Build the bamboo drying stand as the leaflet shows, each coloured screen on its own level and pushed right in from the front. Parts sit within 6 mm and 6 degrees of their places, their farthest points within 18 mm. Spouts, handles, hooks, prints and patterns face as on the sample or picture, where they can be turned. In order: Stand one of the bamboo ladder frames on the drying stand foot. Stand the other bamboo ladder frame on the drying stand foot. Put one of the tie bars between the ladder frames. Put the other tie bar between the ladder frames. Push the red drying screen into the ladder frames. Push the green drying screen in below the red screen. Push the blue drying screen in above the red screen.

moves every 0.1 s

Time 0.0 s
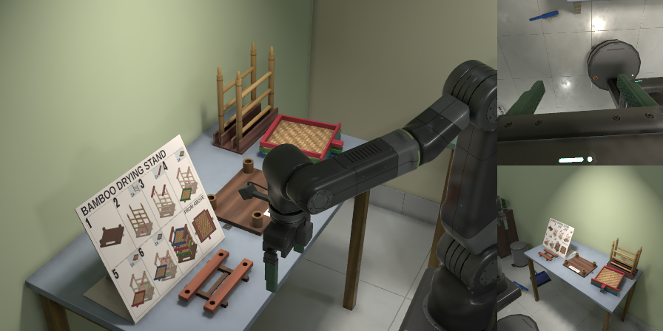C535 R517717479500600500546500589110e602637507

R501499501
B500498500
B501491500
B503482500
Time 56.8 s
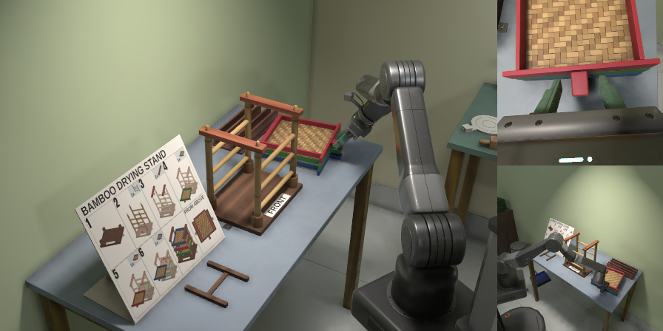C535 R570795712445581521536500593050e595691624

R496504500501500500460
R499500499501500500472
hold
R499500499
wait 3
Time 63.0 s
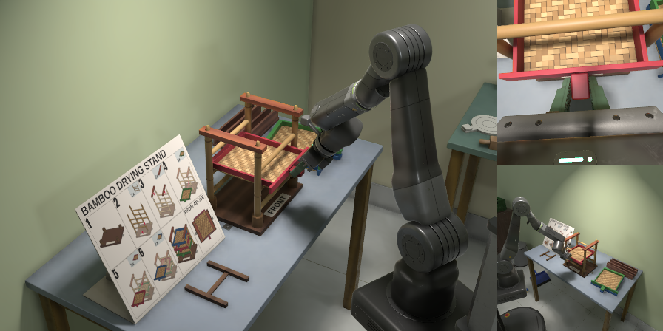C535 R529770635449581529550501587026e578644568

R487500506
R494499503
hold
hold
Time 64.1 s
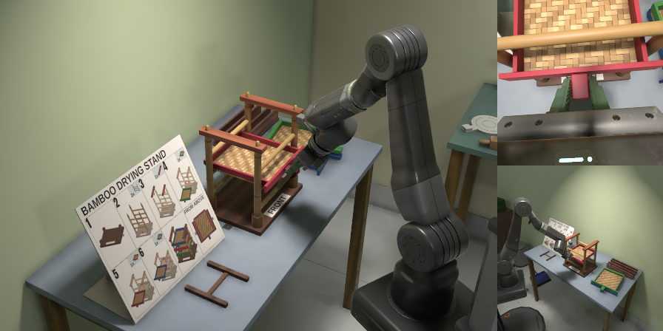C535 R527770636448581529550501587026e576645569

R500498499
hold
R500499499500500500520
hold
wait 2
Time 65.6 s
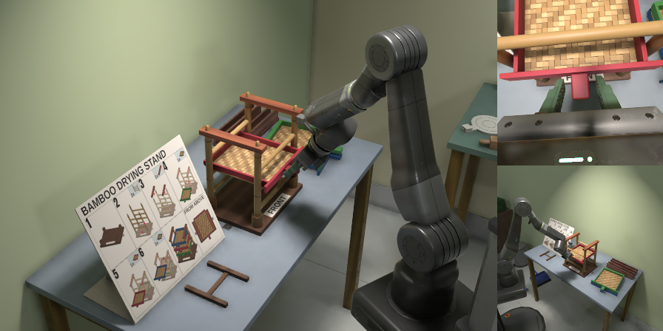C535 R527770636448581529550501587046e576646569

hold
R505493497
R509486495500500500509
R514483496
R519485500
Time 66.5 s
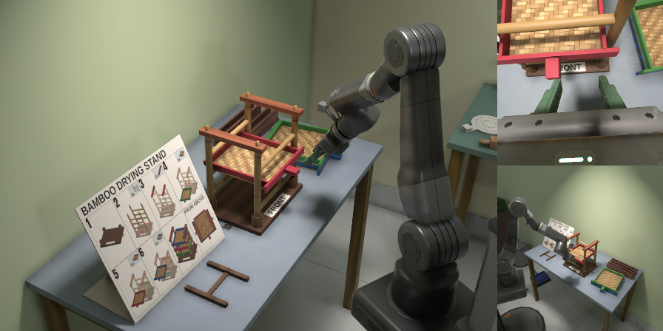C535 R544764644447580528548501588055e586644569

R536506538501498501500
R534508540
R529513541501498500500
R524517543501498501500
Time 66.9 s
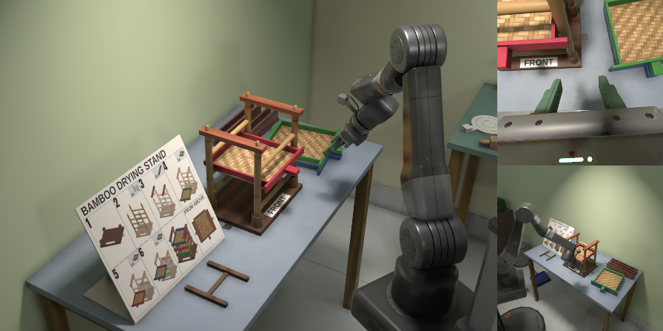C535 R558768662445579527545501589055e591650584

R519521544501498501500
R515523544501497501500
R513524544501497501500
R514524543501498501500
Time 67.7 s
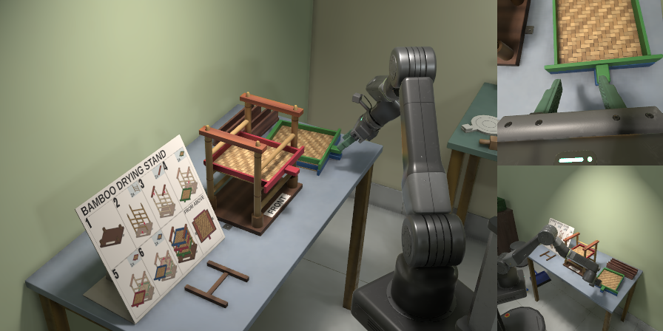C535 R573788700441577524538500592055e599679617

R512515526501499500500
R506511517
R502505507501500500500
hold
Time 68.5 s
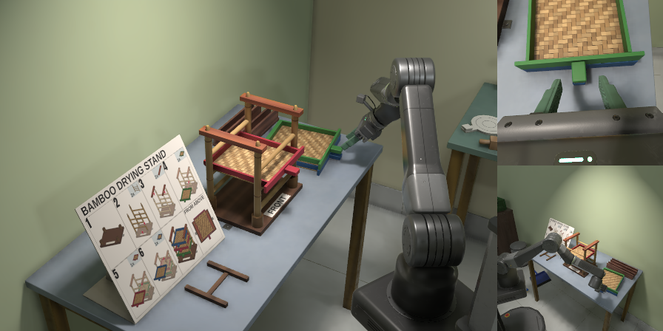C535 R577793709440576524537500593055e601688623

hold
hold
R499499499
R498498499
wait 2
R500499498
hold
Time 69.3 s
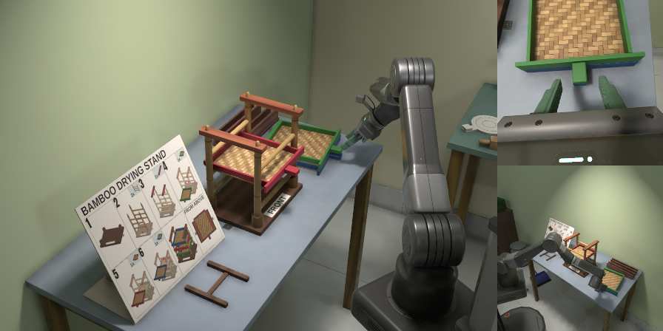C535 R576793709440576524537500593055e601688623

R498502499
R495506500
R491511502
R488516503
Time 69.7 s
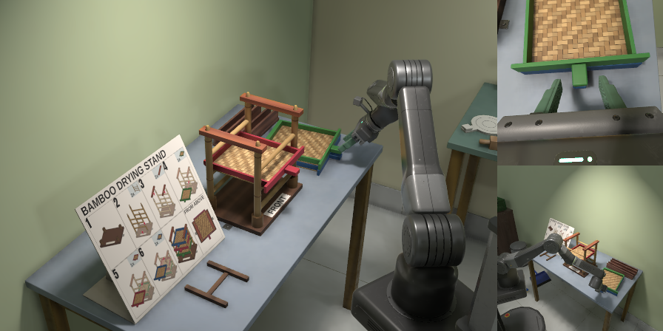C535 R574797710440576524537500593055e600690624

R487517503500500500460
R490513503500500500460
R494507501500500500460
R497502500
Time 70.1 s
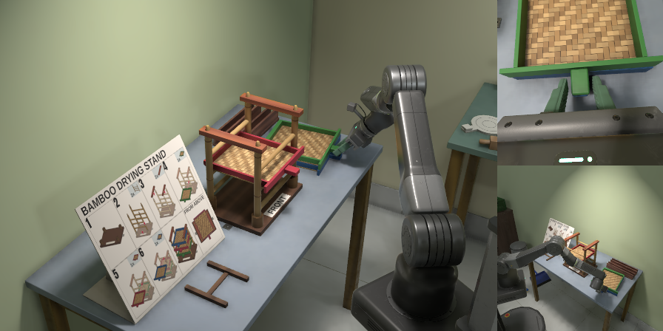C535 R570802711440576524537500593027e597695626

R499499499500501500464
hold
hold
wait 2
R500490499
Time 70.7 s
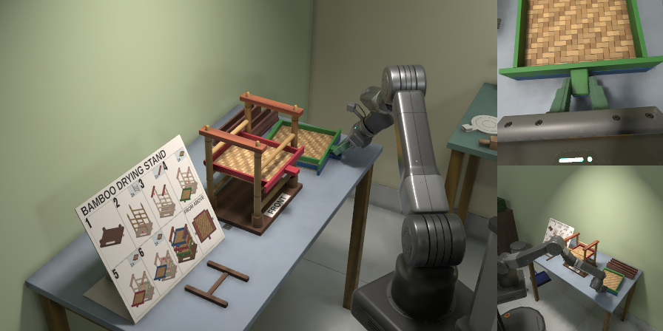C535 R570802711440577524538500593026e597695626

R500482499
R501475498
R505475494
R515479487501501501500
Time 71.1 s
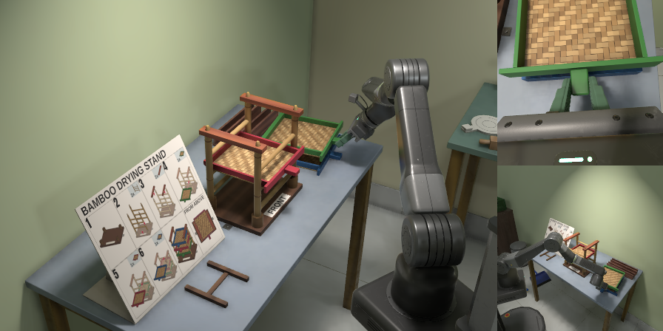C535 R572793709441577524538500592026e598689623

R525486478501502501500
R533489470500502501500
R537490465500502501500
R537491463500502500500
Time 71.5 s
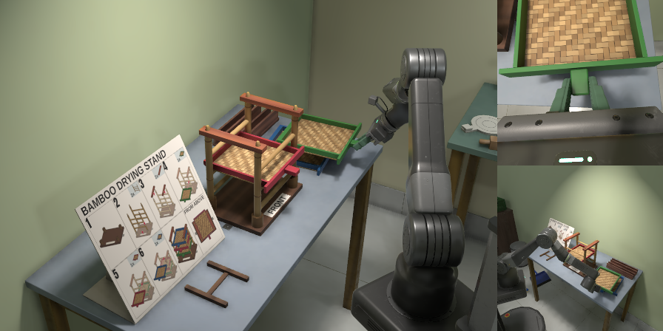C535 R586789697441576527541500591026e605679616

R535492461500502500500
R532493458500502500500
R529494456500502501500
R526495454500502501500
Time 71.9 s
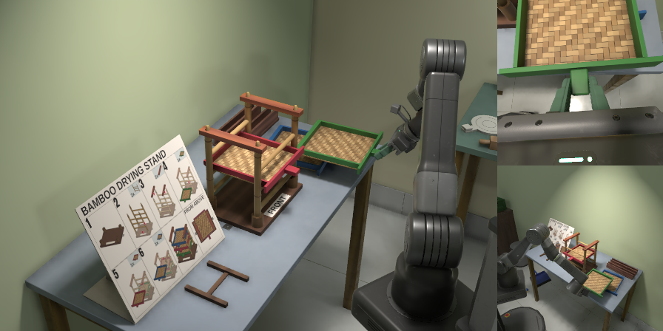C535 R600786679442577528544500590026e614669607

R522495452
R516496449500501500500
R510497448
R502497447
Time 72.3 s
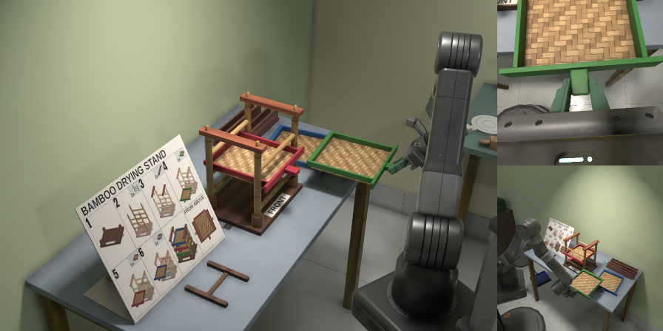C535 R606785657443577529545500589026e619660597

R494498447
R485499449
R479500451500500501500
R473500453
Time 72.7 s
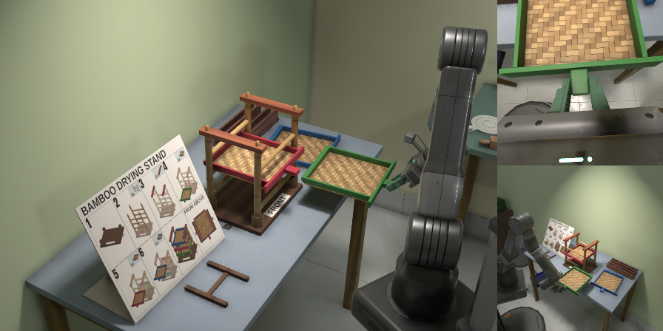C535 R600785636443577529546500589026e617653588

R470499456
R467499458500501501500
R466499459
R467498462501501501500
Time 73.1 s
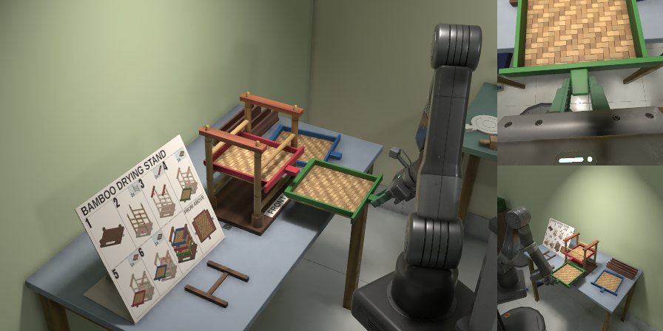C535 R587785620443577530547500588026e611648581

R470498466501501501500
R477498473500501501500
R485498483500501501500
R492498492
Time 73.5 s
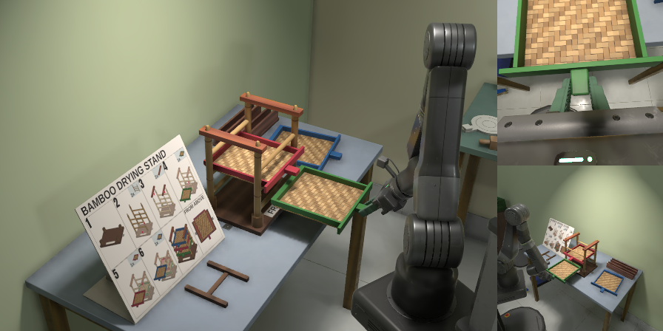C535 R577785608444577531549500587026e607646578

R497499497
hold
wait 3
R500499500
hold
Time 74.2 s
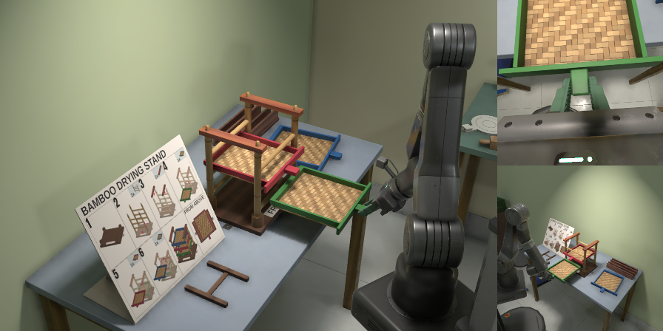C535 R577785608444577531549500587026e606646578

R500499500
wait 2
R494500503
R487500506501500502500
R481500508
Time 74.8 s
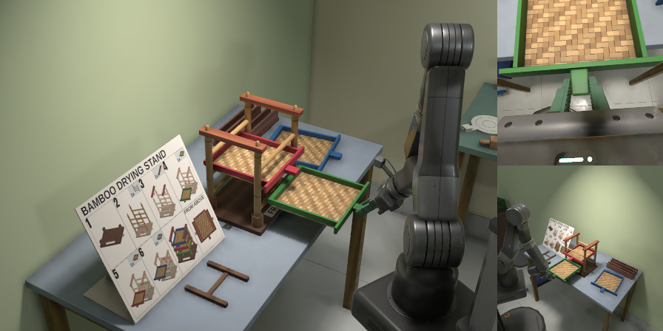C535 R574785610444576532549500587026e605647579

R479500511
R473500514
R469499517
R465499519500500501500
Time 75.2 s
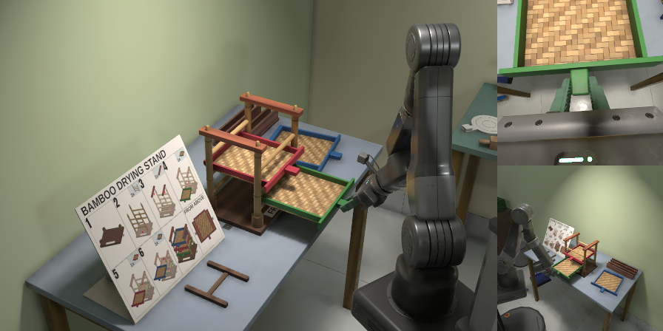C535 R563786616443576532549500587026e597648581

R464499520
R464500520
R465499520
R465499520
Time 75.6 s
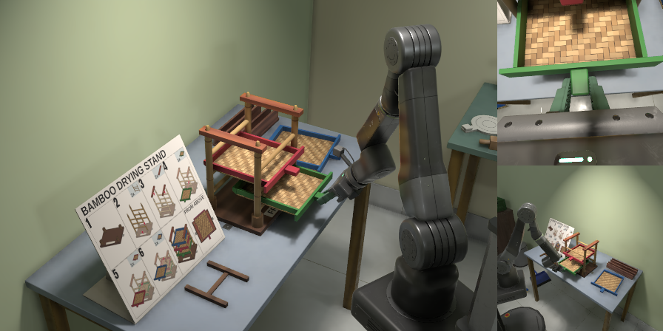C535 R548786625443576531549501587026e587650583

R465499519
R467499518
R471500516
R475501514
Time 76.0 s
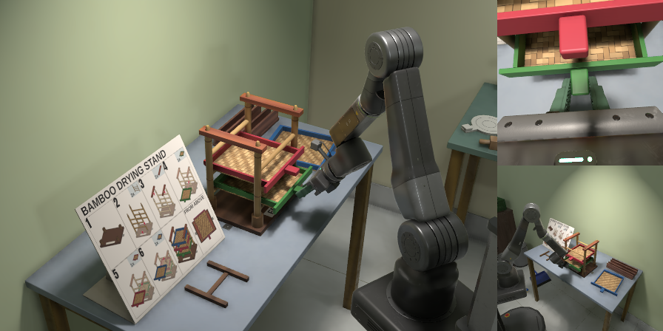C535 R533787633443576531549501587026e578653584

R479502511
R484501508
R489500506
R495499503
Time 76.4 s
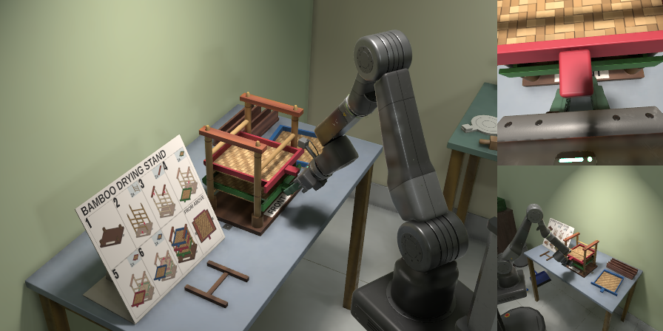C535 R526788637443576532549500587026e573655586

R499499501
hold
hold
R500499499500500500520
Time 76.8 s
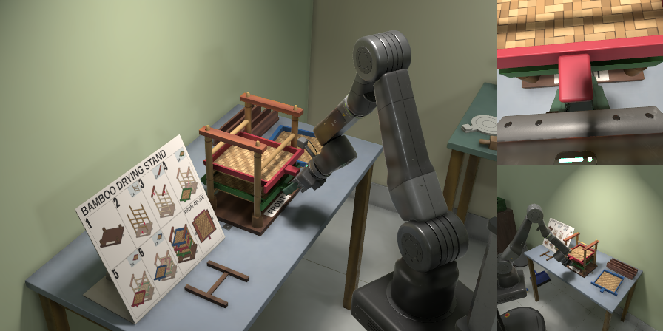C535 R526788637443576532549500587026e573656586

hold
hold
hold
hold
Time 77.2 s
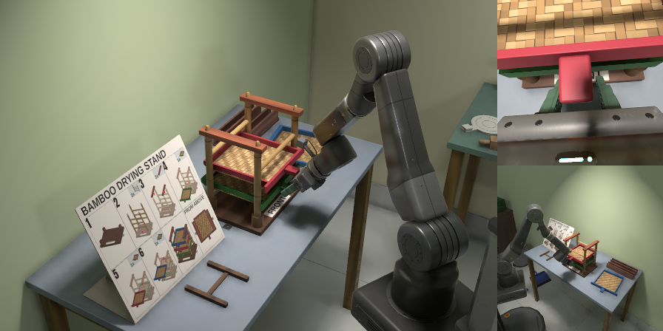C535 R525788637443576532549500587046e573656586

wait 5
R501500499
hold
R501499499
hold
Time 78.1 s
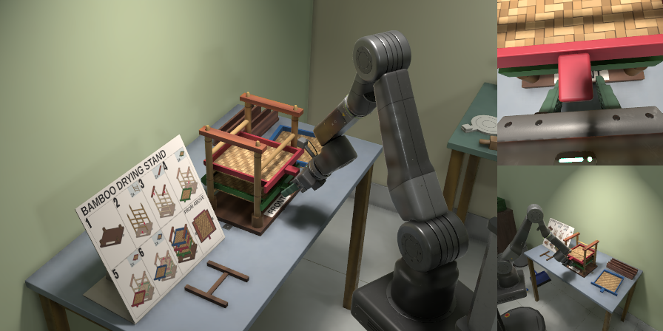C535 R526788637443576532549500587046e573656586

hold
R508500495
R516499490
R524498486
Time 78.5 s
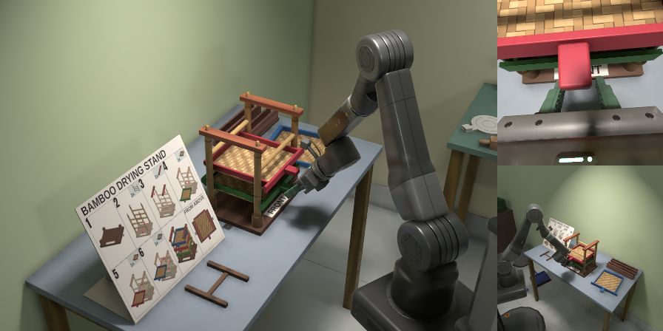C535 R528788636443576532549500587046e575655586

R528496484500500500460
R521485487500500500460
R511474493500500500460
R503467497
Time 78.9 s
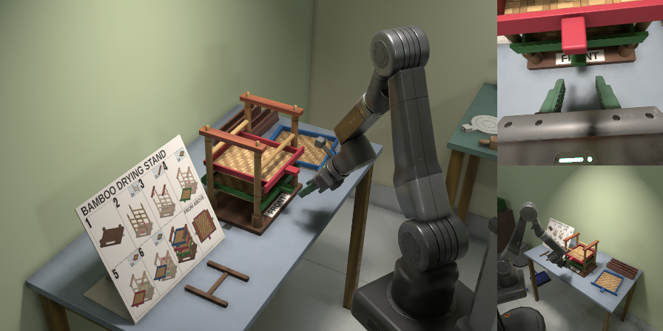C535 R538782631443576532549500587038e581649579

R498466500500501499462
R490475504
R485487508
R486496509
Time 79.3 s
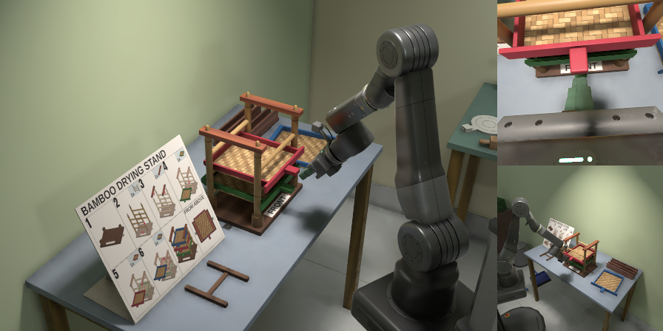C535 R534772632444576532550500587000e582644570

R489499506
hold
hold
hold
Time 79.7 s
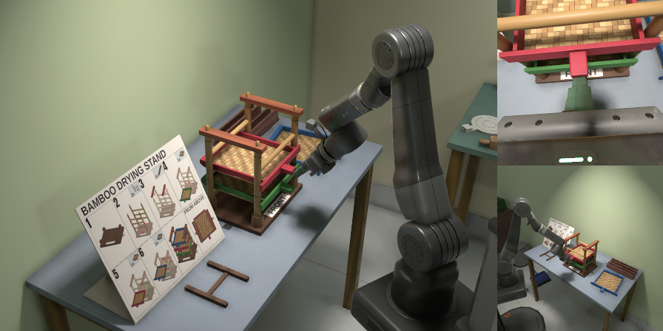C535 R531772634444576532550500587000e580645570

R507499495
R514500493500500500540
R519502500500500500540
R521505512500500500540
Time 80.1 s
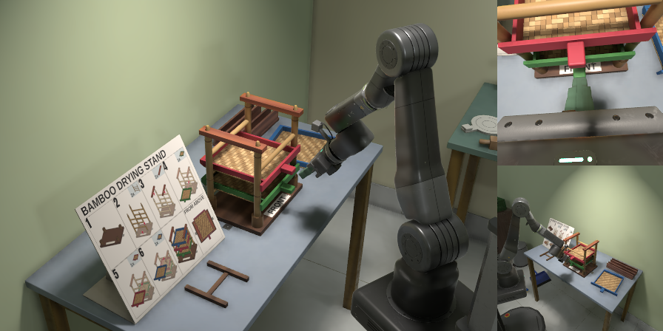C535 R536772633444576532550500587000e582645570

R524509527500500500540
R526513538500500500539
R526514544
R526514545500499500500
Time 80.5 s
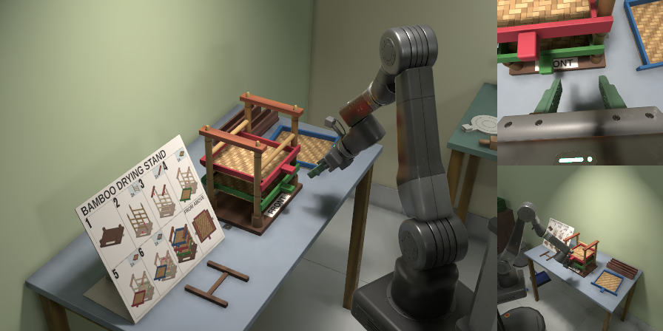C535 R545776645444576532550500587056e586650583

R525514546
R525514546500499499500
R523514546500497498500
R523514546500495497500
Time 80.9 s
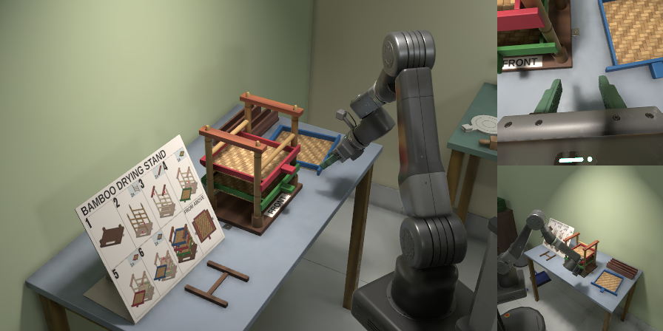C535 R557783668444577529547500588056e590660598

R522515546499495497500
R522515546499496498500
R521515546500497498500
R521515546
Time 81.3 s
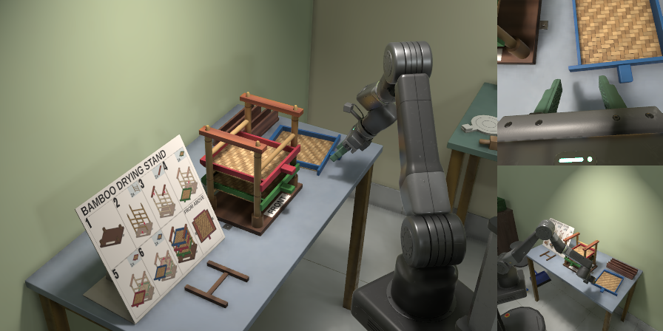C535 R567790689445580524540500591056e594673612

R519515544500499499500
R517515540500499499500
R511513530
R506509519
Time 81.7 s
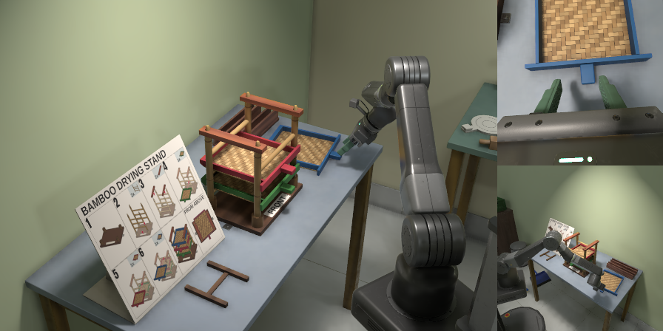C535 R574797705445580523539500592056e597688622

R502504509
hold
hold
hold
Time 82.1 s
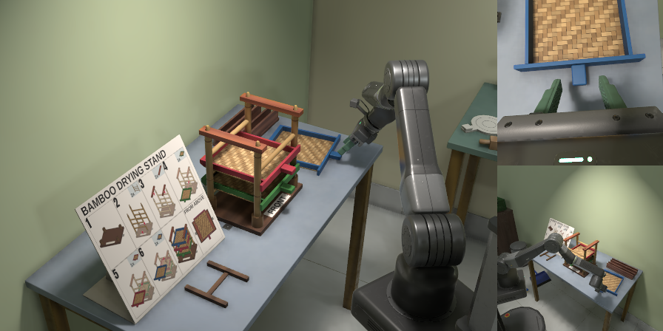C535 R575799709445580523539500592056e598690624

hold
hold
R499498498
R498498498
hold
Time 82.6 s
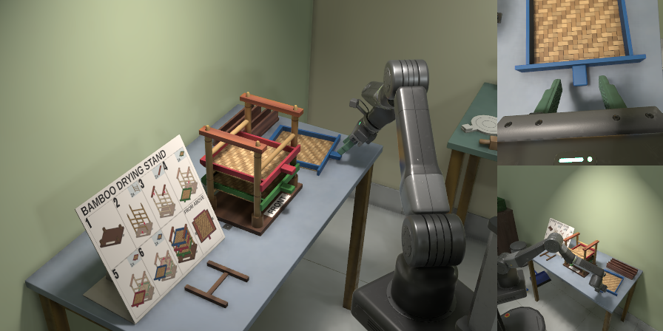C535 R574798709445580524539500592056e598690624

hold
R500499499
R500500499
R497504500
R494509501
R490515503
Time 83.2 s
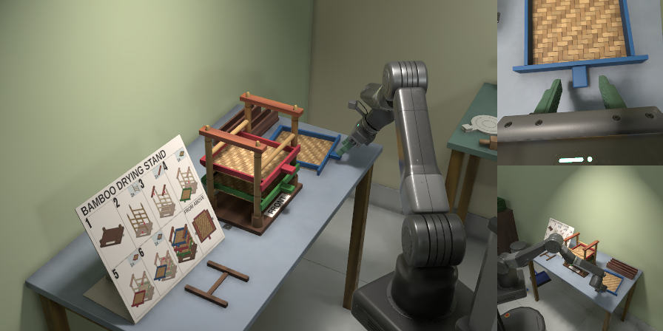C535 R573801709445580523539500592056e597692625

R488518504500499499460
R489516503500499499460
R493511502500500500460
R496505500501501500460
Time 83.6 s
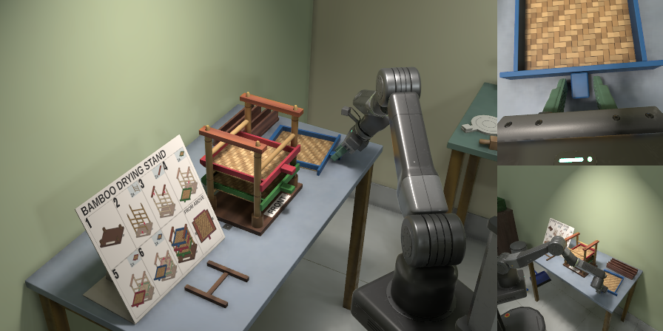C535 R569807711446581523538500592039e594697627

R498501499501500500472
hold
R499500499
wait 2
R499492499
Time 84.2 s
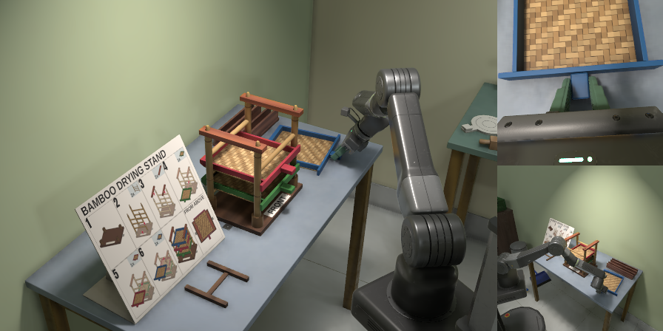C535 R569808711446581523539500592026e594698627

R500482499
R502472497
R507467492
R517467484501501501500
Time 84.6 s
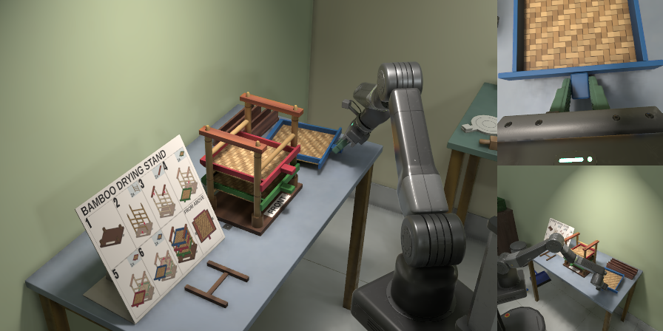C535 R570798710446581523539499592026e595690624

R526468476500502501500
R532469470500502502500
R533470466500502502500
R533471464500502501500
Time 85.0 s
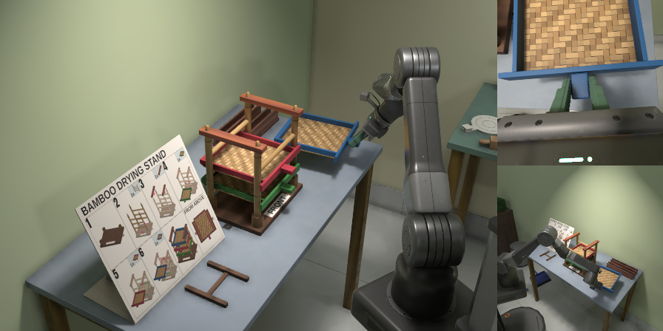C535 R581787700446581524541500591026e602676614

R532471463500502500500
R530471462501503501500
R528472460501503501500
R526473458500502501500
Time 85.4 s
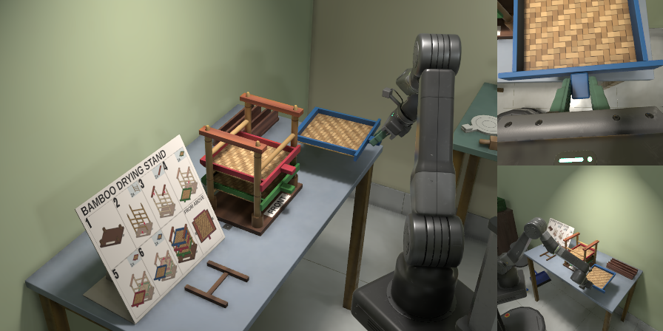C535 R596774682448581527545499589026e609661600

R523473456500502501500
R518474453500503501500
R512475451500503501500
R504478449500502501500
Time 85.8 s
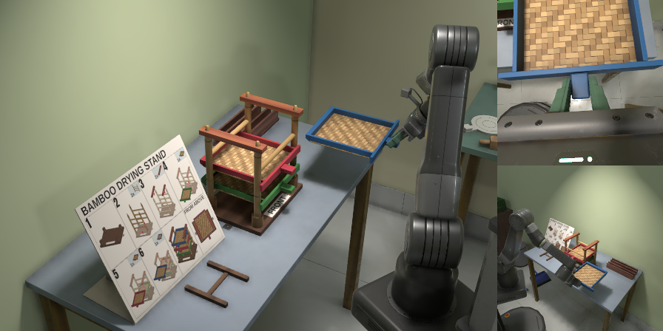C535 R604764663449581529548500588026e611649583

R496480448
R488483448500501501500
R480485449
R474487451
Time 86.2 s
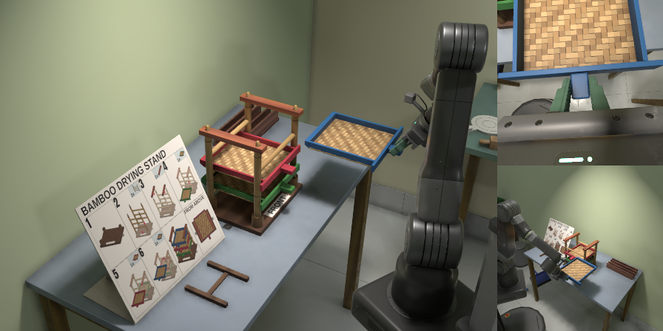C535 R600757641449581529550500587026e608640563

R470488453
R468490455
R466491456
R466492459
